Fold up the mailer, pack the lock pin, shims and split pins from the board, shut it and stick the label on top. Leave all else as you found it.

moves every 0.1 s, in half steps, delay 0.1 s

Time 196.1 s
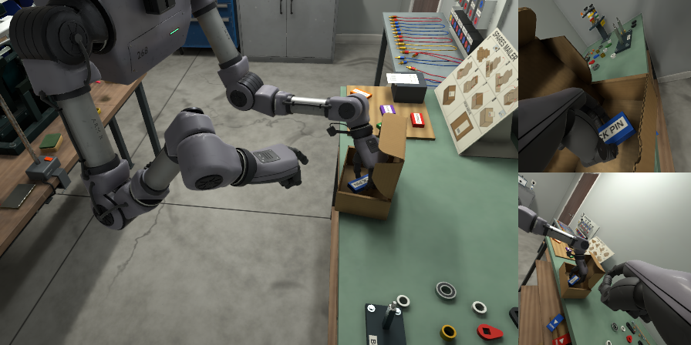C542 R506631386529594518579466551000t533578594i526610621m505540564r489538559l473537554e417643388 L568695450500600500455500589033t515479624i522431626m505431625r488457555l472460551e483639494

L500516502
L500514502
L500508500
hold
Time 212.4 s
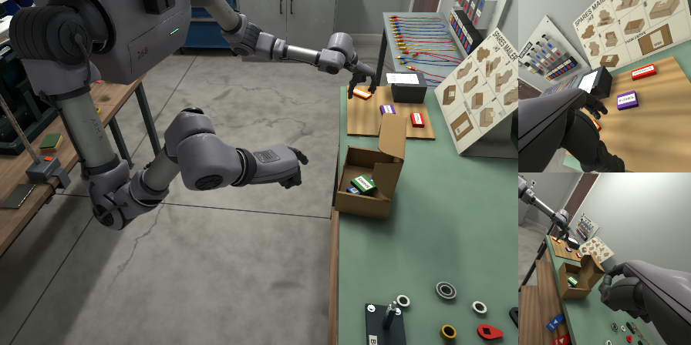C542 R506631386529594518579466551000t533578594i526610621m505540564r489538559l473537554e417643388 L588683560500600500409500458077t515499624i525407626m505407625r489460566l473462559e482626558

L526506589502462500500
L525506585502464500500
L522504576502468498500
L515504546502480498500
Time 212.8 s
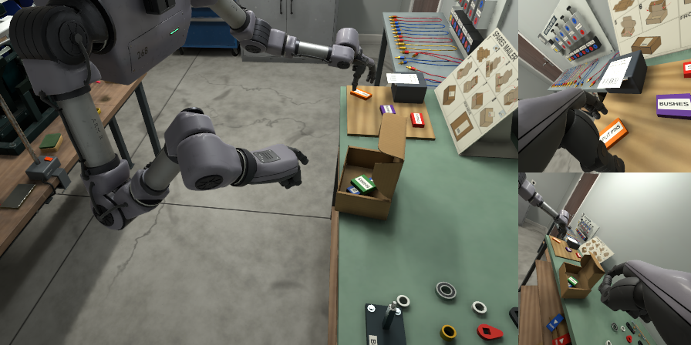C542 R506631386529594518579466551000t533578594i526610621m505540564r489538559l473537554e417643388 L593684581500600500426500433077t515499624i525407626m505407625r489460566l473462559e494622554

L505502515
hold
L500500498500500500500
hold
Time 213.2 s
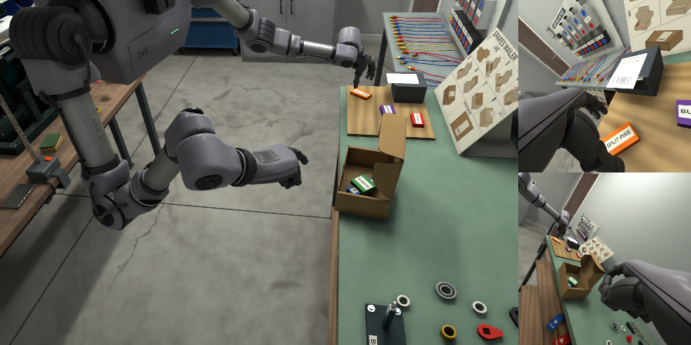C542 R506631386529594518579466551000t533578594i526610621m505540564r489538559l473537554e417643388 L594684583500600501428501431077t515499624i525407626m505407625r489460566l473462559e495622553

hold
L501530496500504502500
L503558497500506502500
L501566494500506500500
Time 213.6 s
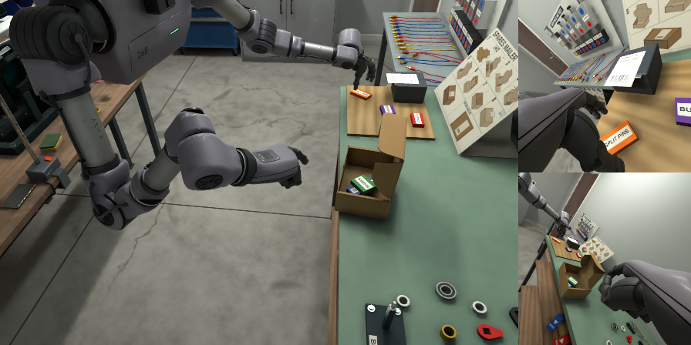C542 R506631386529594518579466551000t533578594i526610621m505540564r489538559l473537554e417643388 L594689582499600500426500432077t515499624i525407626m505407625r489460566l473462559e498622550

L500554498
L500530500
L500510500
hold
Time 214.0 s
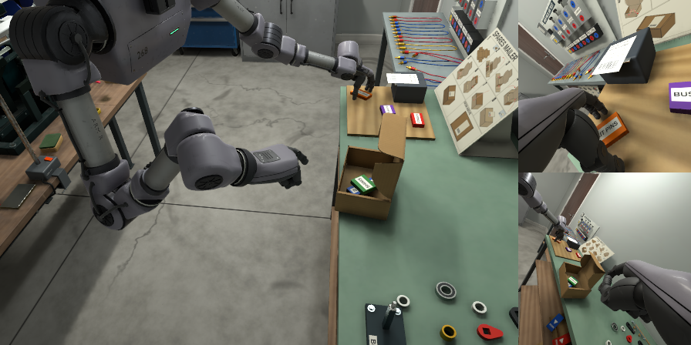C542 R506631386529594518579466551000t533578594i526610621m505540564r489538559l473537554e417643388 L595697582500600500425500433077t515499624i525407626m505407625r489460566l473462559e501623545

hold
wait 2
Lt500496500i500502500m500504500
Lt500495500i500504500m500505500
L500502500t500495500m500505500
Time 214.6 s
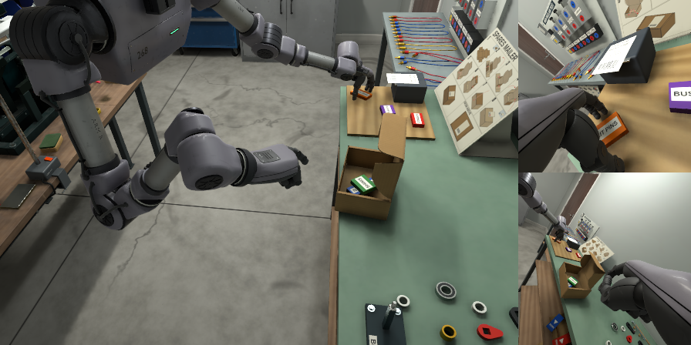C542 R506631386529594518579466551000t533578594i526610621m505540564r489538559l473537554e417643388 L594697582500600500425500433075t515498624i525408626m505408625r489460566l473462559e501623545

Lt500495500i500504500m500505500
Lt500495500i500504500m500505500
Lt499495500i500504500m500505500
Lt499496500i500504500m500505500
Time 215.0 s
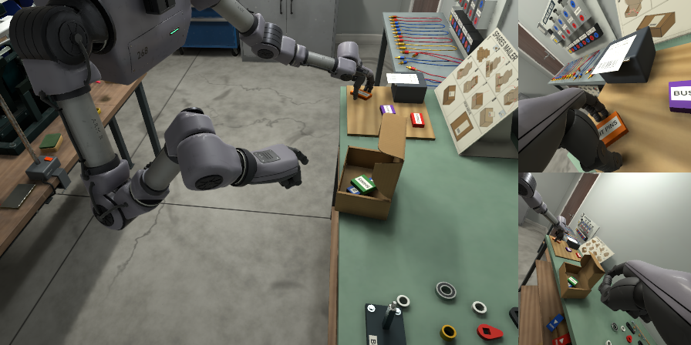C542 R506631386529594518579466551000t533578594i526610621m505540564r489538559l473537554e417643388 L594697582500600500425500433063t516492624i524413626m505415625r489460566l473462559e501623545

Lt500496500i500504500m500505500
Lt500496500i500504500m500505500
Lt500496500i500505500m500505500
Lt500496500i500505500m500505500
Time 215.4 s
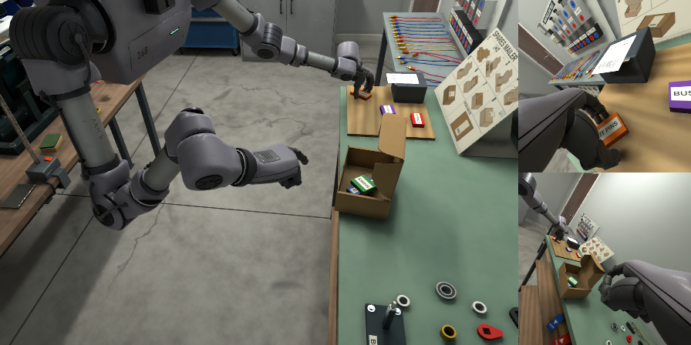C542 R506631386529594518579466551000t533578594i526610621m505540564r489538559l473537554e417643388 L594697582500600500425500433052t515487624i524418626m505421625r489460566l473462559e501623545

Lt500496500i500505500m500505500
Lt500496500i499505500m500505500
Lt500496500i499505500m500505500
Lt500499500i499506500m500502500
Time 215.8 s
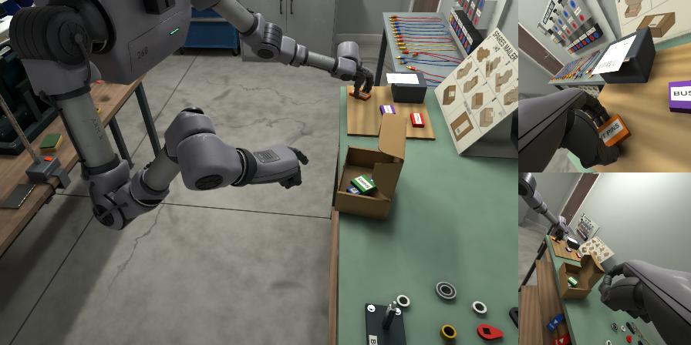C542 R506631386529594518579466551000t533578594i526610621m505540564r489538559l473537554e417643388 L594697582500600500425500433041t515482624i523425626m505427625r489460566l473462559e501623545

Lt500501500i499506500m500499500
Lt500496499i500502499m500502499
Lt501489499i500502499m500504499r500500498l500500499
Lt501484497i500504498m500507498r500500497l500500497
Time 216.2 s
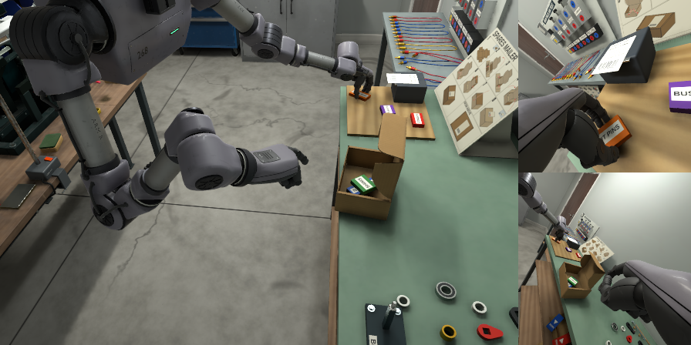C542 R506631386529594518579466551000t533578594i526610621m505540564r489538559l473537554e417643388 L594697582500600500425500433039t515483624i523429626m505428625r489460566l473462559e501623545

Li500506499r500500497
Li499508499m500507498r500500497l500500498
Lt501488498r500500497l500500498
Lr500500497l500500498
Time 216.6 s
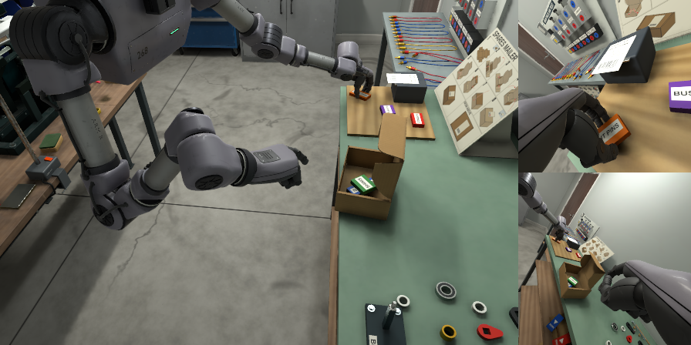C542 R506631386529594518579466551000t533578594i526610621m505540564r489538559l473537554e417643388 L594697582500600500425500433036t515480624i523428625m505429625r489460563l473462556e501623545

L500502500r500500497l500500498
hold
L500502500t501487498i500506499r500499497l500499498
hold
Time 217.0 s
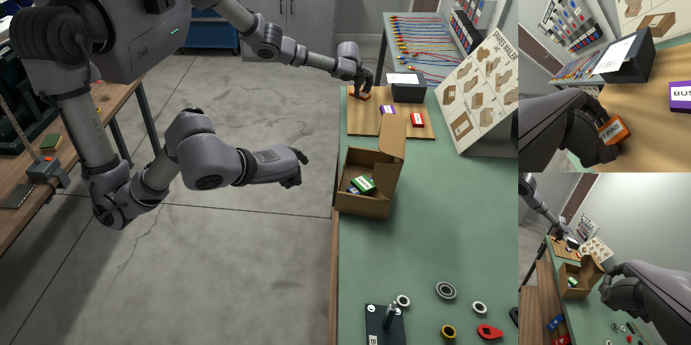C542 R506631386529594518579466551000t533578594i526610621m505540564r489538559l473537554e417643388 L594697582500600500425500433036t515481624i523429625m505430625r489460559l473462554e501623544

hold
L500504500r500499499l500499499
hold
hold
Lr500499499l500499499
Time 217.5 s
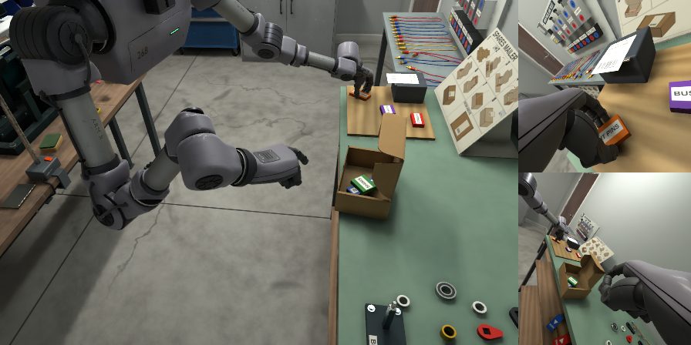C542 R506631386529594518579466551000t533578594i526610621m505540564r489538559l473537554e417643388 L595697582500600500425500433036t515481624i523429625m505430625r488458556l472461552e501623544

L498496500
L500480500
L500464500
L500456502
L500464502
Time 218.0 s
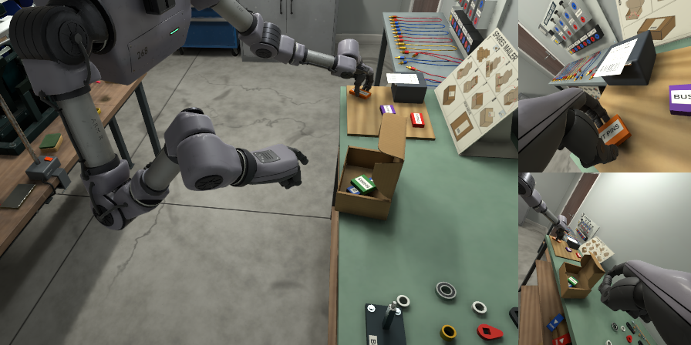C542 R506631386529594518579466551000t533578594i526610621m505540564r489538559l473537554e417643388 L594694582500600500425500433036t515481624i523429626m505430625r488457555l472460551e499623547

hold
L500496498
hold
hold
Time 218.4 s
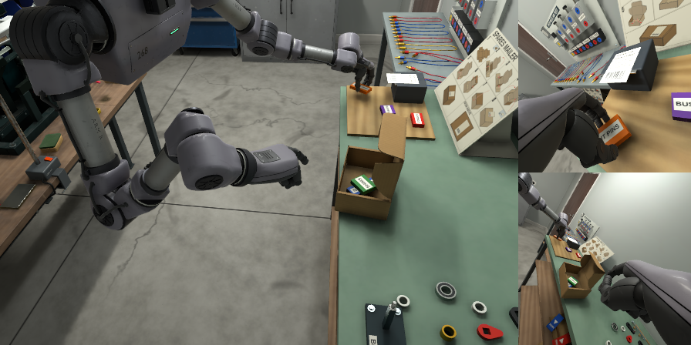C542 R506631386529594518579466551000t533578594i526610621m505540564r489538559l473537554e417643388 L594689582500600500426500433036t515481624i523429626m505430625r488457555l472460551e497623550

L492498461500516500500
L484496421500532500500
L475496398500540500500
L475494398500540500500
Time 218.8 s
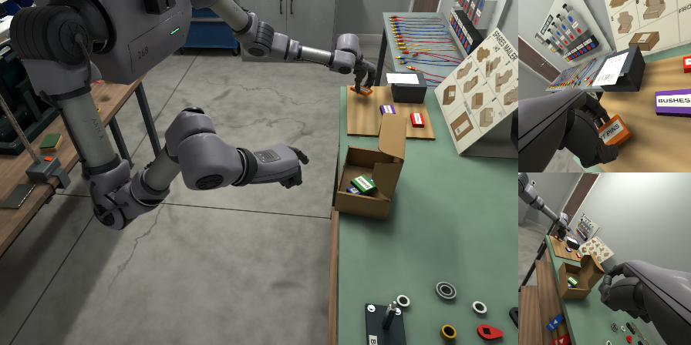C542 R506631386529594518579466551000t533578594i526610621m505540564r489538559l473537554e417643388 L592689572500600501417500445036t515481624i523429626m505430625r488457555l472460551e489626552

L474492400500540500500
L473494398500540500500
L471494398500540500500
L471492398500540500500
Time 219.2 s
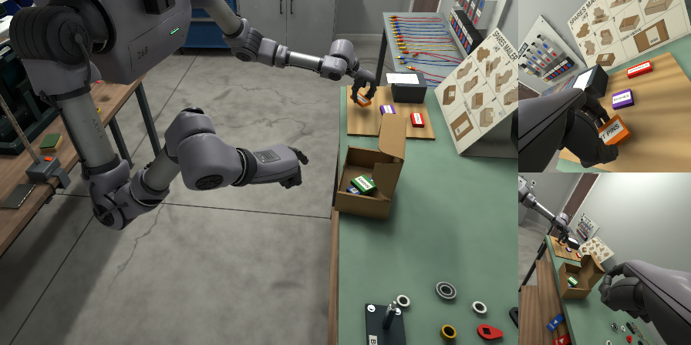C542 R506631386529594518579466551000t533578594i526610621m505540564r489538559l473537554e417643388 L588687554501600501406501466036t515481624i523429626m505430625r488457555l472460551e483629552

L468488399498540500500t502486498
L467488397498542500500
L466488401500540500500
L465486398500540500500
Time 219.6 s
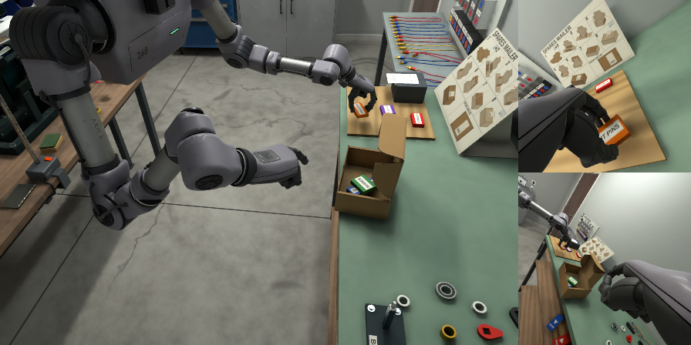C542 R506631386529594518579466551000t533578594i526610621m505540564r489538559l473537554e417643388 L581685533502600501400502494036t515481625i523429626m505430625r488457555l472460551e476633549

L463484398500540502500
L463484398500540502500
L465484398500540500500
L465484398498540500500
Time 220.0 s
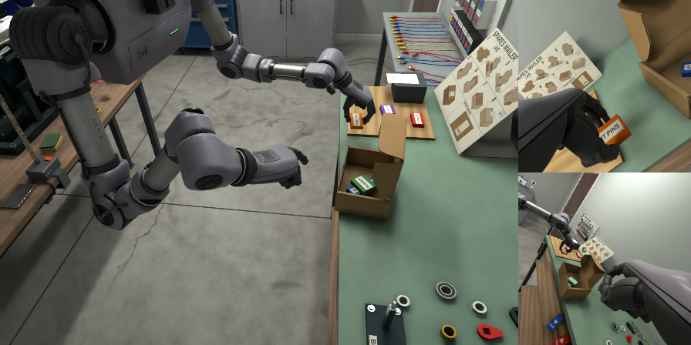C542 R506631386529594518579466551000t533578594i526610621m505540564r489538559l473537554e417643388 L574682512502600502403501523036t515481625i523429626m505430625r488457555l472460551e472638540

L466484399498540502500
L470486400500540502500
L474488400500540502500
L477490399500540502500
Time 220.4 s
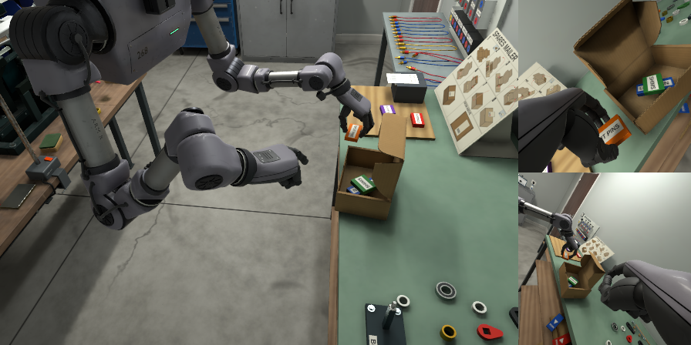C542 R506631386529594518579466551000t533578594i526610621m505540564r489538559l473537554e417643388 L567679491502600501413501549036t515481625i523429626m505430625r488457555l472460551e469643527

L483496400500540502500
L492502404500540502500
L502508404500540502500
L512514406500538502500
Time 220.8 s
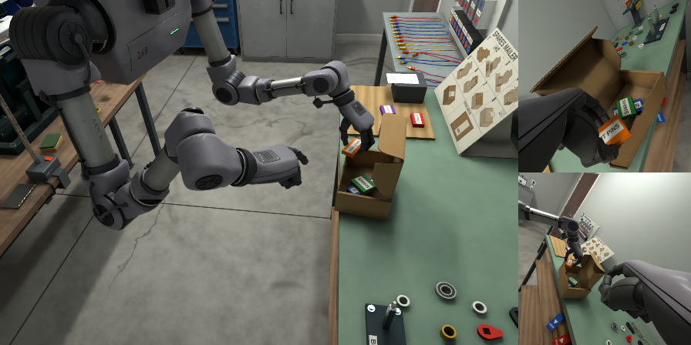C542 R506631386529594518579466551000t533578594i526610621m505540564r489538559l473537554e417643388 L563678470501600501431500572036t515481625i523429626m505430625r488457555l472460551e471644509

L523522413500536502500
L528530428500532502500
L519546457500520502500
L508558483
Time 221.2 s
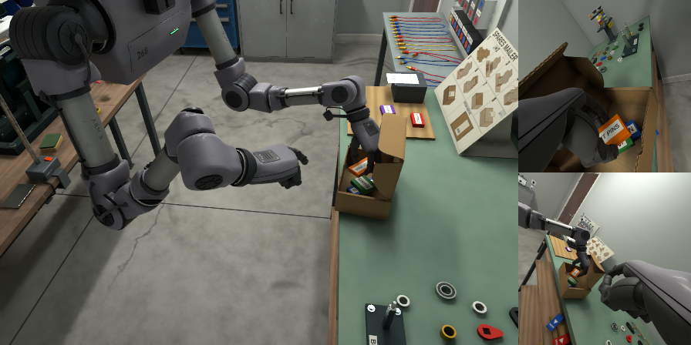C542 R506631386529594518579466551000t533578594i526610621m505540564r489538559l473537554e417643388 L567682452500600501452499588036t515481625i523429626m505430625r488457555l472460551e481640496

L498548498500502500500
L500528502
L502516500
L500514502
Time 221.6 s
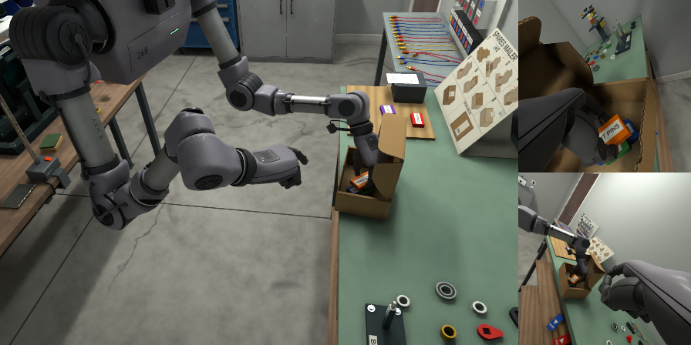C542 R506631386529594518579466551000t533578594i526610621m505540564r489538559l473537554e417643388 L568691450499600501456499590036t515481625i523429626m505430625r488457555l472460551e483639494

L498510502
hold
hold
Lt500493499i500503500m500503500
Lt499500500i500500501m500501500
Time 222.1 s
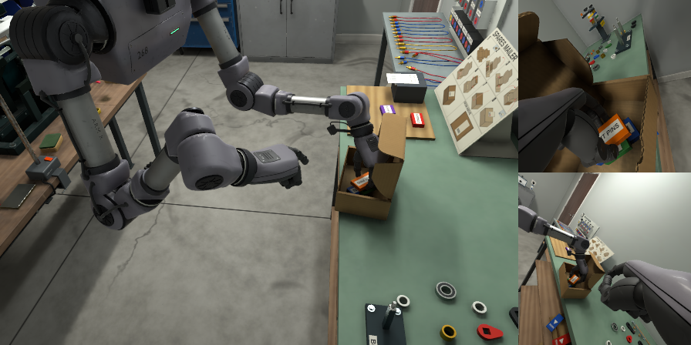C542 R506631386529594518579466551000t533578594i526610621m505540564r489538559l473537554e417643388 L568692450500600500456500590036t515481625i523429626m505430625r488457555l472460551e483639494

Lt500501500i500499500m500499500
L498504502
Lt501500500i500498500m500499500
L498504502t500501500i500498500m500499500
Lt500504500i501494500m500494500r500500501
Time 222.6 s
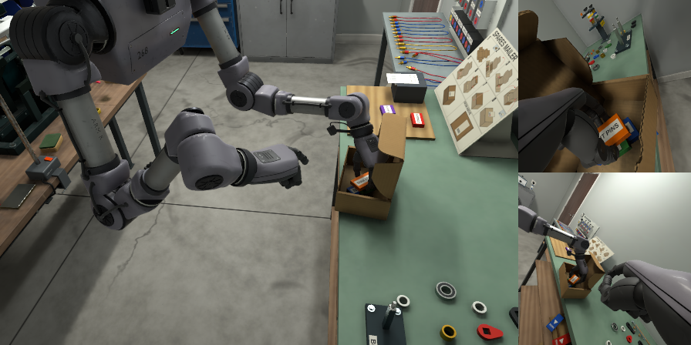C542 R506631386529594518579466551000t533578594i526610621m505540564r489538559l473537554e417643388 L568693450500600500455500590040t515483625i523428626m505428625r488457555l472460551e483639494

Lt500508499i501489499m500491500r500502505l500501504
Lt500512499i502484499m500489500r500503506l501503505
Lt500512500i501487500m500487501r500502506l501502506
Lt500509500i501491500m500487500r500500505l500501505
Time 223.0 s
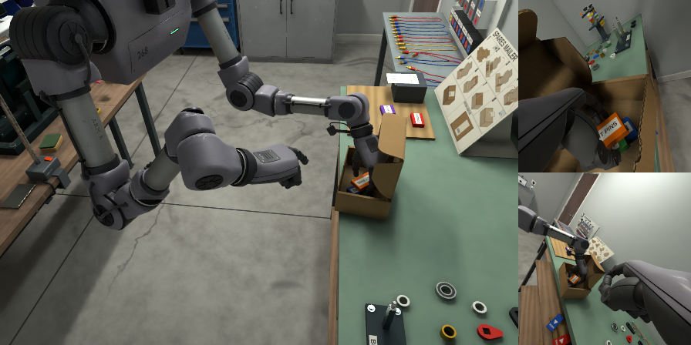C542 R506631386529594518579466551000t533578594i526610621m505540564r489538559l473537554e417643388 L568693450499600500455499590058t515491624i524416625m505420625r489460560l473461554e483639494

Lt500508500i501493500m500489500r500500504
Lt500509500i501492500m500490500r500500503
Lt500510500i501491500m500490500
Lt500509499i501491499m500490500
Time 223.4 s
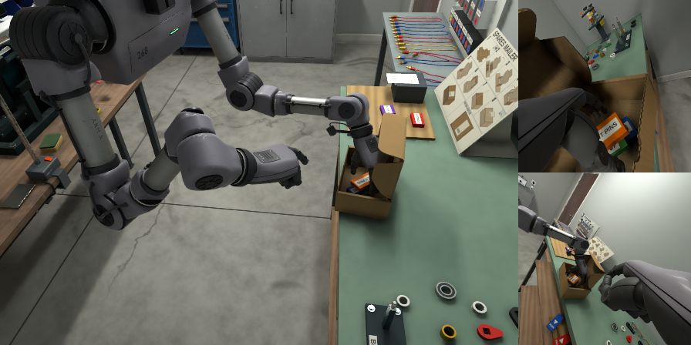C542 R506631386529594518579466551000t533578594i526610621m505540564r489538559l473537554e417643388 L568693450499600501455499590088t515505624i525402625m505402626r489460566l473462559e483639494

Li501494499m500493500
hold
hold
hold
L500498500
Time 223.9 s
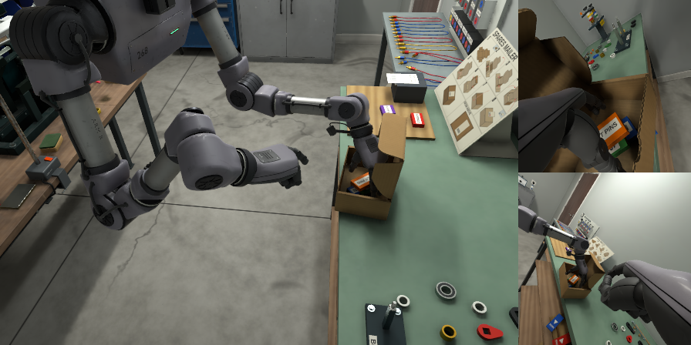C542 R506631386529594518579466551000t533578594i526610621m505540564r489538559l473537554e417643388 L568693450499600501455499589096t515512623i526394624m505394626r489460566l473462559e483639494

L500480500
L500450500
L487430503
L463430512
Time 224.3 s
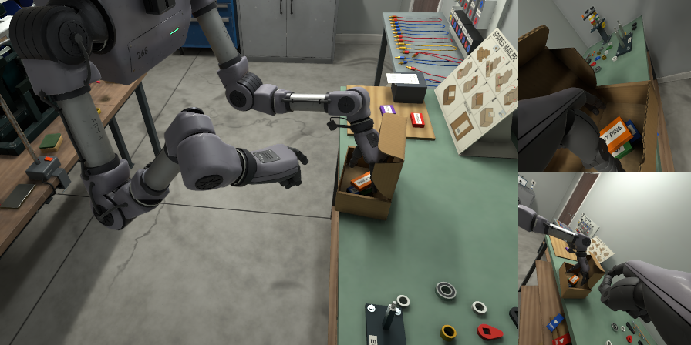C542 R506631386529594518579466551000t533578594i526610621m505540564r489538559l473537554e417643388 L567684450500600501455499589096t515512623i526394624m505394626r489460566l473462559e482640494

L442444520496504499500
L440460524492510498500
L449472526486518497500
L458480524483524494500
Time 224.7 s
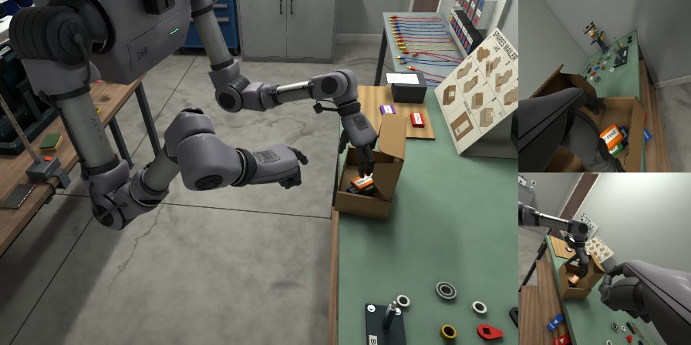C542 R506631386529594518579466551000t533578594i526610621m505540564r489538559l473537554e417643388 L557676454501600497459503591096t515512623i526394624m505394626r489460566l473462559e474642498

L460486524479528493500
L462488523478528495500
L472490518482522496500
L485494511490512498500
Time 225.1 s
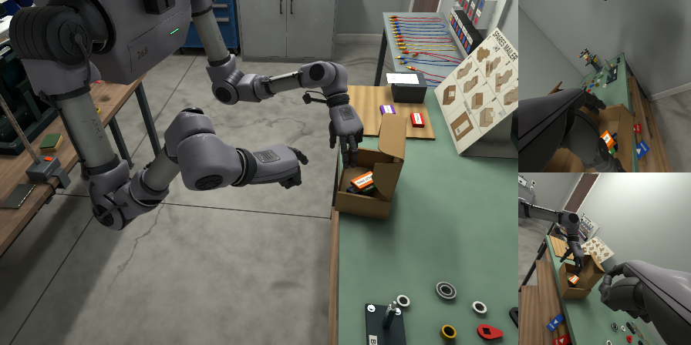C542 R506631386529594518579466551000t533578594i526610621m505540564r489538559l473537554e417643388 L549672458504598482479519596096t515512623i526394624m505394626r489460566l473462559e470644516

hold
hold
hold
Rt500498503m500500501
Rt498485516i500499501m500498511r500498505l500499501
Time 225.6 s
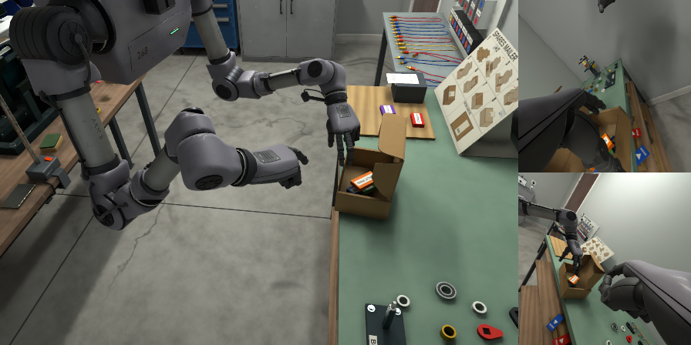C542 R506631386529594518579466551000t533578594i526610621m505540564r489538559l473537554e417643388 L548672458504598480480520596096t515512623i526394624m505394626r489460566l473462559e470644518

Rt493456530i500497502m500510540r501498527l501496515
Rt488430527i499494503m500542556r499521555l499507541
Rt486434513i500496502m500565544r496556555l492541551
Rt489454500m500554519r495568531l488562533
